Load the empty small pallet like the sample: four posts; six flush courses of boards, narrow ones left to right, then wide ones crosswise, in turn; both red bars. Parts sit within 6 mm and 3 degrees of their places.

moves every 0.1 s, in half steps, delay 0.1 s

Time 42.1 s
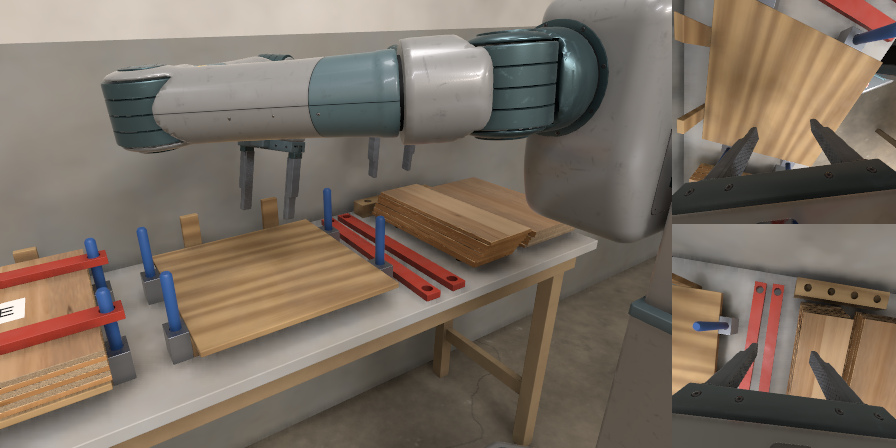C523 R536581540495600508585500552096e623514551 L471580466490598482589501455096e445516400

R528506629491500495500 L643500510505468496500
R528516629492502493500 L642500512505468496500
R526530616492500493500 L641500514505468496500
R523544602494500494500 L642500512505468496500
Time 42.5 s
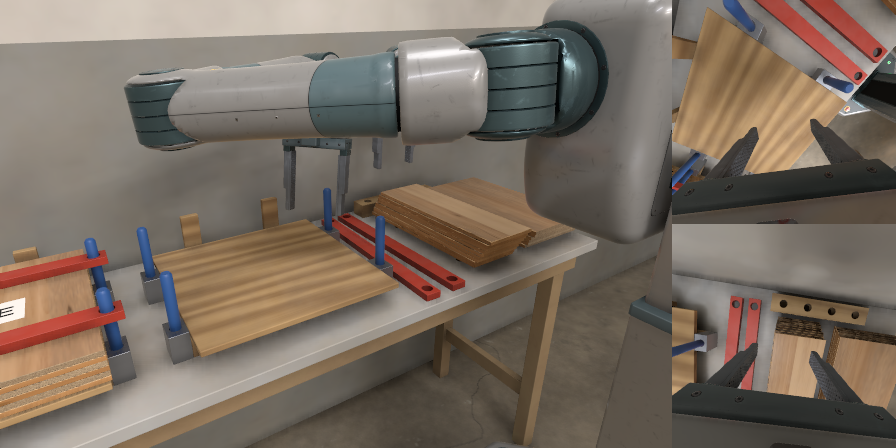C523 R540584563499600502585500552096e626515552 L496580468494599484596501473096e448519412

R516548568497500498500 L640500511507470497500e527512588
R510544538 L640500511507470497500e534510595
R505528512 L640500511507470497500e542506602
L640500511507468497500e552510608
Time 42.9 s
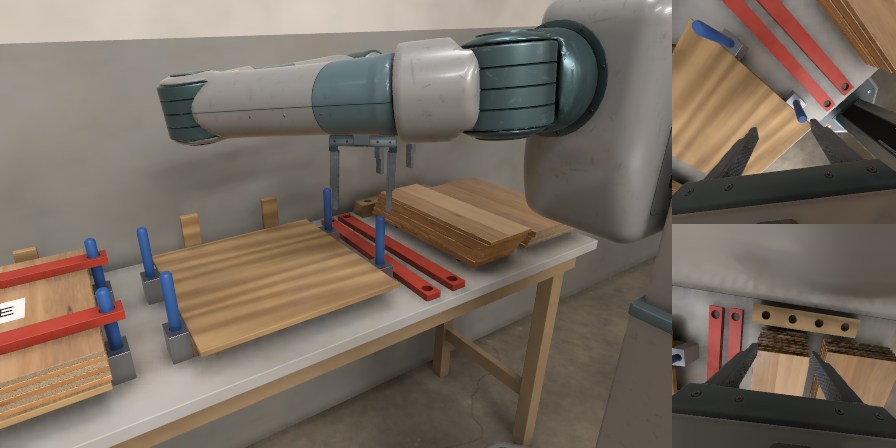C523 R542591572500600500585500552096e625519551 L520581470498599487600501491096e454520429

R501502498 L637500512505468499500
L637498512505468499500
R501498498500500500500 L637500512507468500500
L637500512507470500500
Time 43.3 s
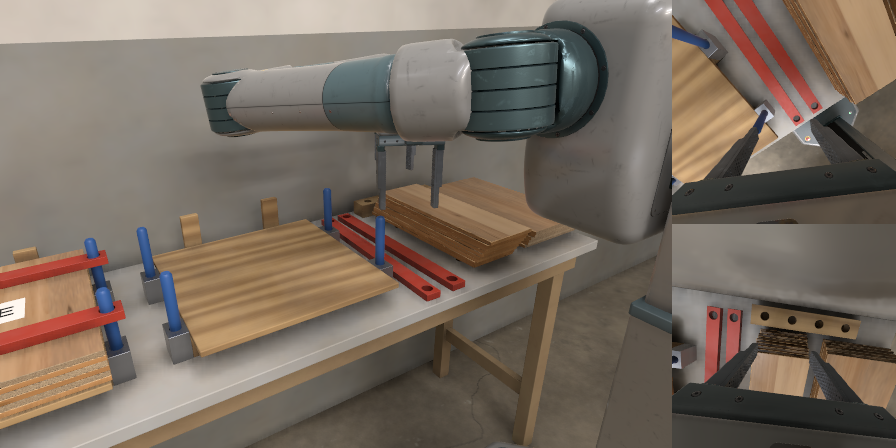C523 R542592572500600500585500552096e625520551 L544581473500600490599501510096e465522449

L637500512507470500500
L636498511507468500500
L636500511507468500500
R501498498 L636502511506468501500
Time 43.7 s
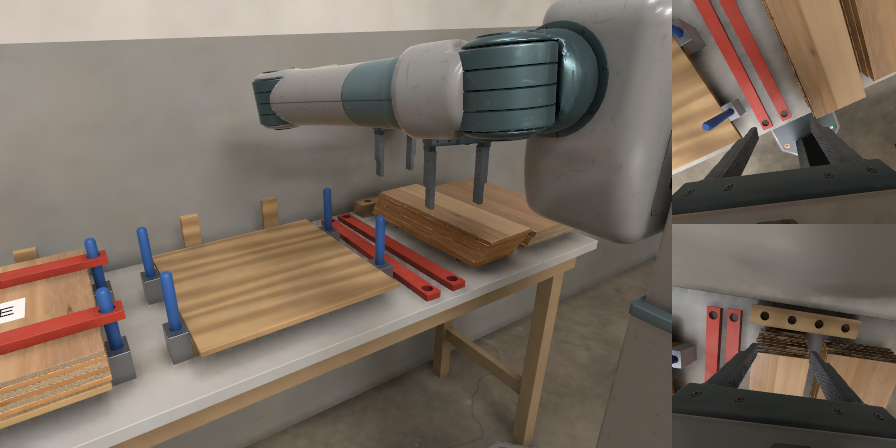C523 R542592572500600500585500552096e625520551 L567581475501600495596501529096e484523469

L634506510506470501500
L631514510506470501500
L620530509506472501500
L603544508504476500500
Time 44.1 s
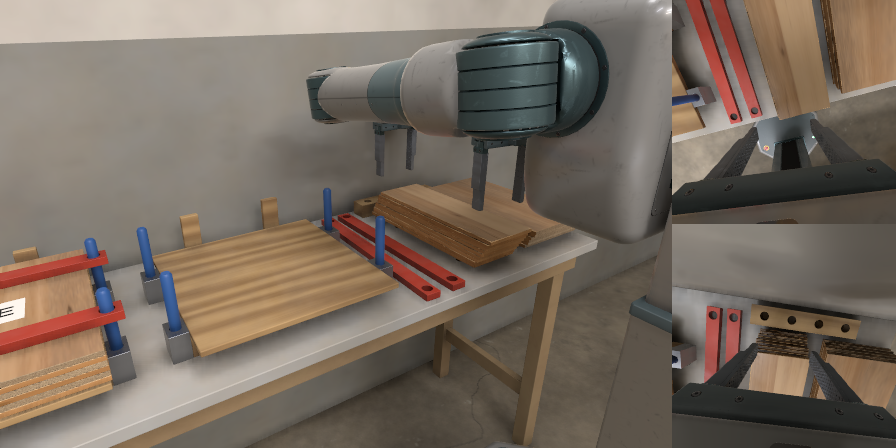C523 R542592573500600500585500552096e625520551 L590584477500600498589501546096e507525483

L570548504503484499500
L538544502503492499500
L514528499503496499500
hold
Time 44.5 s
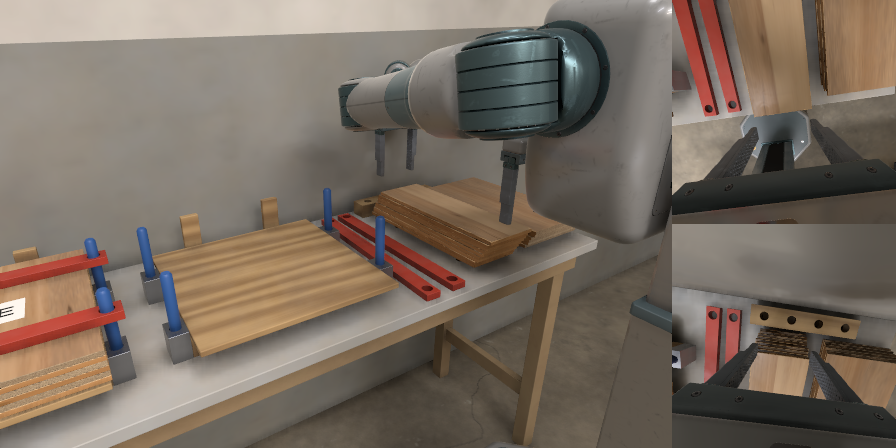C523 R542592573500600500585500552096e624520551 L600591478499600500585501552096e517531486

hold
hold
hold
hold
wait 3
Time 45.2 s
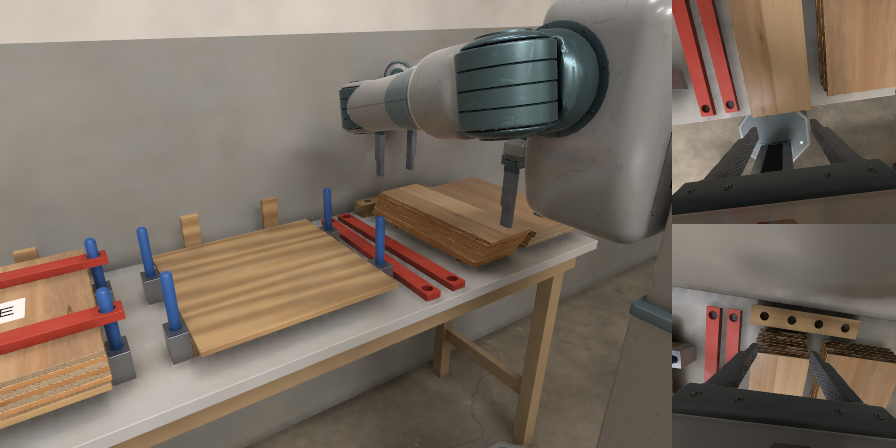C523 R542592573500600500585500552096e625520551 L600592478500600500585500552096e517531486

R498498496 L496500495
hold
hold
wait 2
R499512495 L499514497
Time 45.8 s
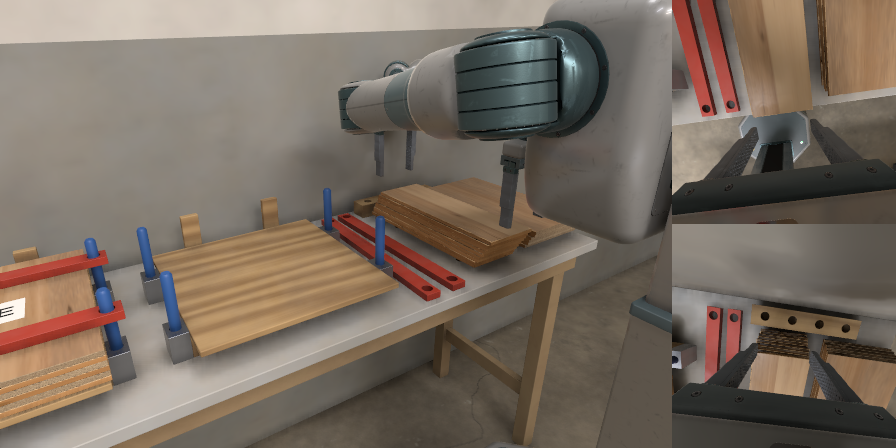C523 R542592572500600500585500552096e624520551 L600592478500600500585500553096e516531486

R499528495 L498530496
R500550493 L498552496e490530489
R500560493 L497560498e491534488
R501552491 L496552500e488530488
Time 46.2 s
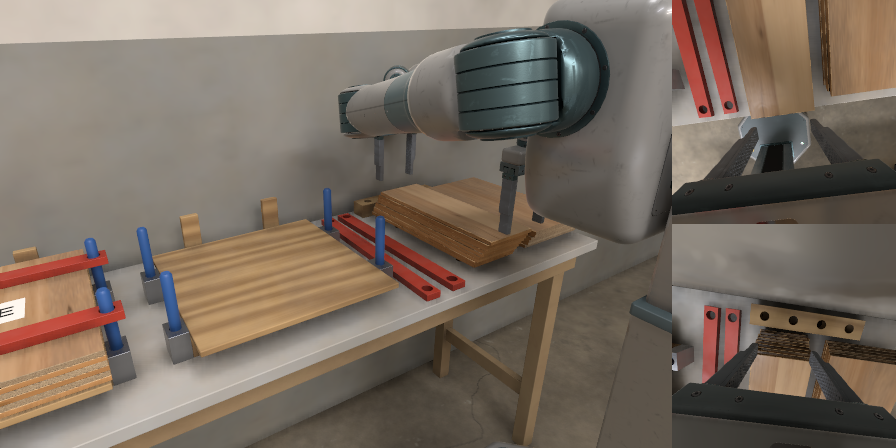C523 R542598572500600500585500552096e624524550 L599598478500600500585500552096e516536484

R502534489 L495534501
R504514489 L494514506
R509502485 L492504509
R512498479 L488498516
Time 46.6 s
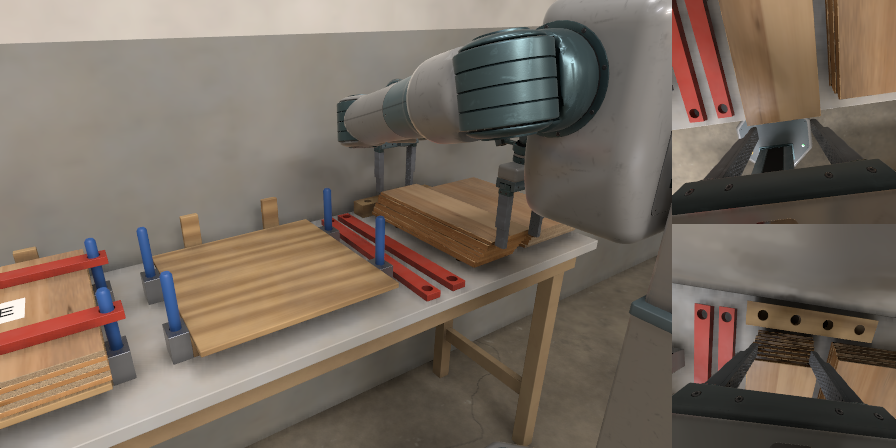C523 R542604571500600500585500552096e625526550 L598604479500600500585500552096e515538483

R515496474 L485498521
R513498475 L486498520
hold
L485498521
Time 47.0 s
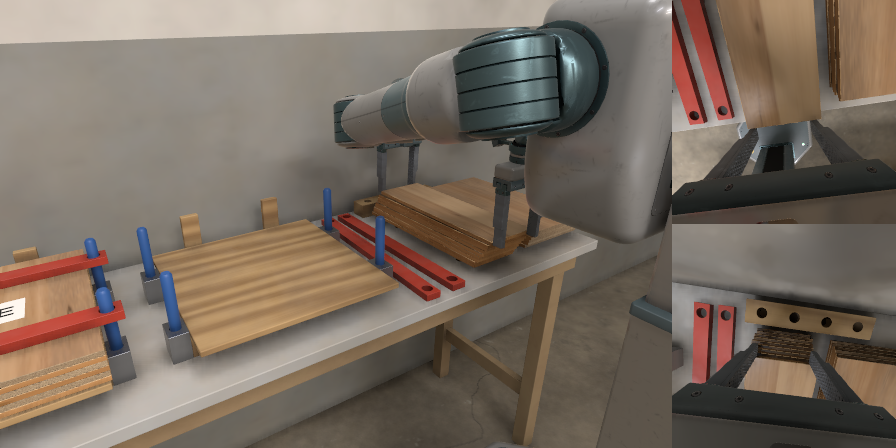C523 R543603570498600503586500552095e628526551 L598604479501600497586500552096e513538483

hold
hold
R509486473 L485482521
R508466475 L485462521
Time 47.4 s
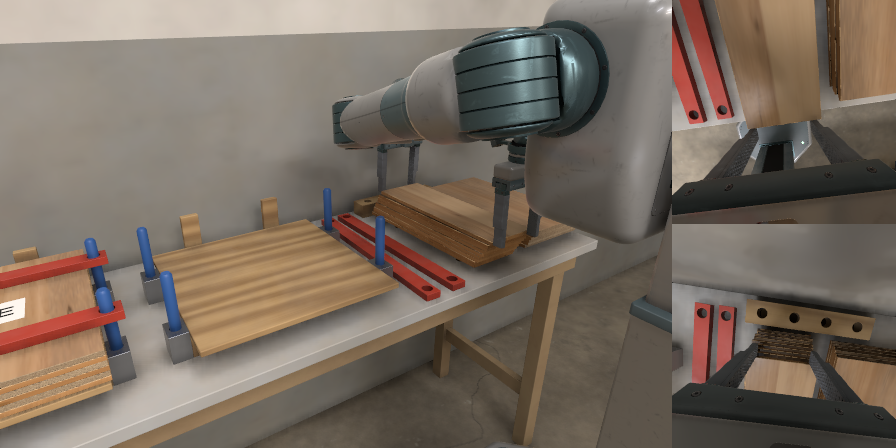C523 R543603570498600504586500552095e628526551 L598604479502600496586500552096e513538483

R508432475 L481428521
R507408476 L474402517509500505500
R507398481491506495500 L448390509510506503500
R504404486491514495500 L418396500510514503500
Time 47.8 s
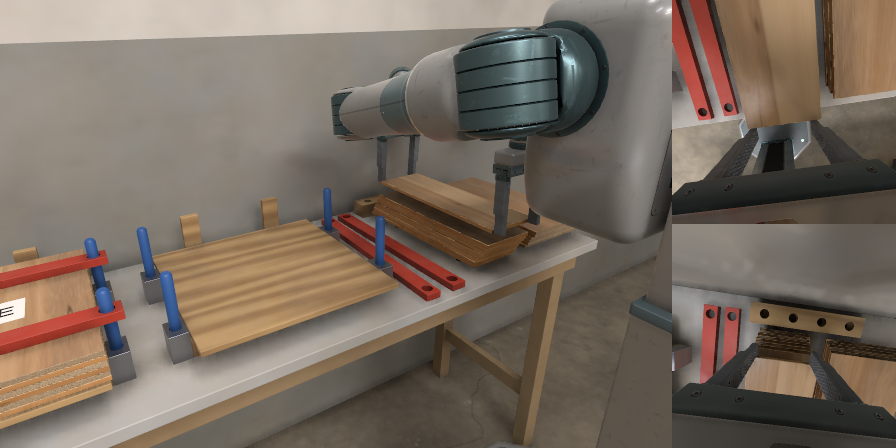C523 R543591570498600504586500551096e628518552 L597592479502600496586501551096e511529484

R500432488491522495500 L386426493510522503500
R497462489491528495500 L364456489510528503500
R497488486490530497500 L355480490510530503500
R497498482490532497500 L351490493510532503500
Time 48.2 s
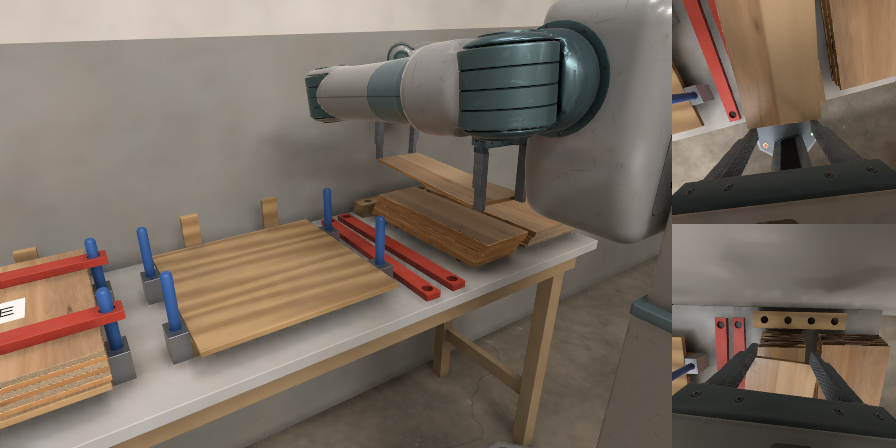C523 R542580573498600505593500536096e626513552 L580581474502600496593500536097e492523475

R495500476489532498500 L353494496510530503500e362480388
R494500471489532498500 L352494498510530503500
R490500466489530498500 L355494502510530503500
R488500462489530498500 L355492505512530503500
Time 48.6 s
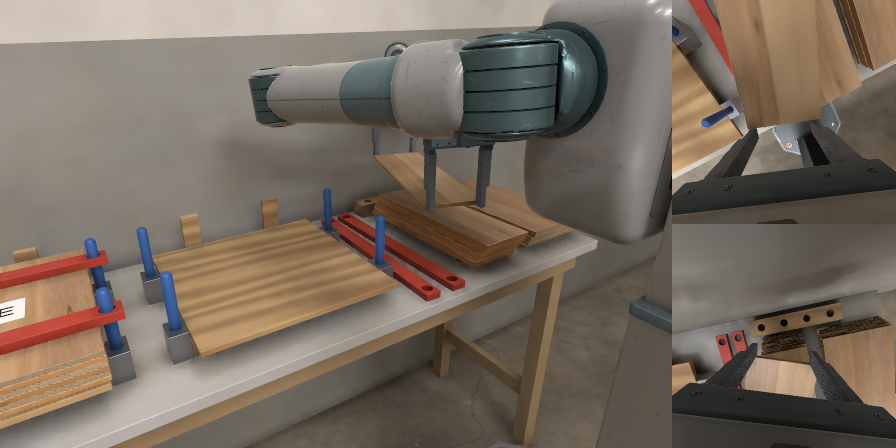C523 R541580575499600505599500513096e624513551 L555581470501600495599499513097e469521455

R483500458489530498500 L356492507512528503500
R481500454491530499500 L357492510511528502500
R477500449490530501500 L357494513511528502500e429486353
R474500445490528501500 L359494514512528500500
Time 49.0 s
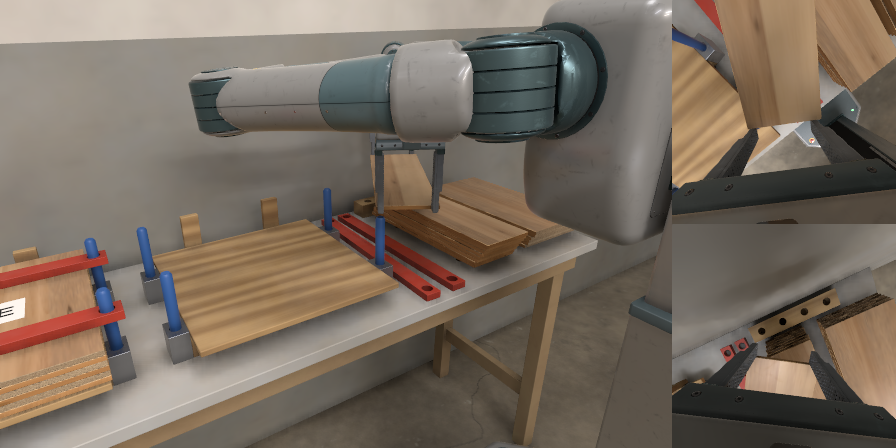C523 R539580573501600504600500492096e622513550 L530581467500600495600499492097e454520429

R472498441490528501500 L361494518512528500500
R468498437492528502500 L361492518512528500500
R464498435492528502500 L362492520511528502500
R460500430491528504500 L364492521509528501500
